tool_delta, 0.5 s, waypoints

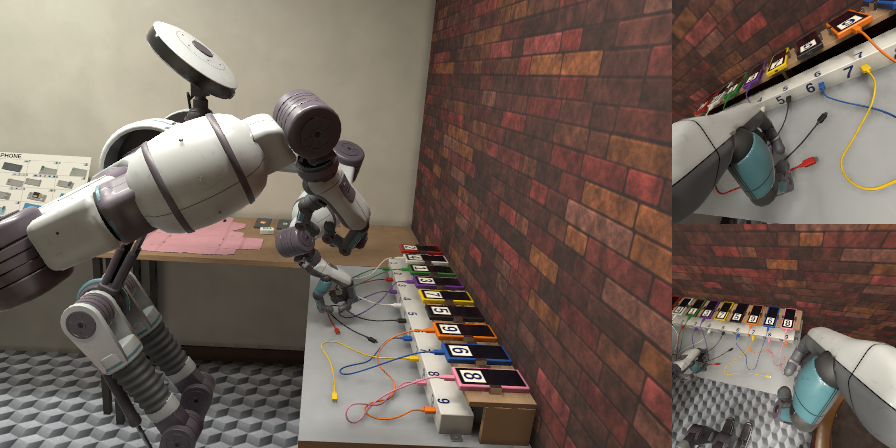R -7 290 876, -36 80 48, 90 43 -4, 10, tips 24 37 133, 26 80 135, 9 55 93. L 39 660 1351, 3 100 1, -92 3 -39, 3, tips 24 -41 134, 26 -75 136, 9 -54 93. Base. Camera 707, 2 28 96, 100 -6 0

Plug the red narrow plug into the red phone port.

R500500500500500500501t500499500i500500500m500500500 L499501523500500500499t501499499i500500500m500499500 B500500500
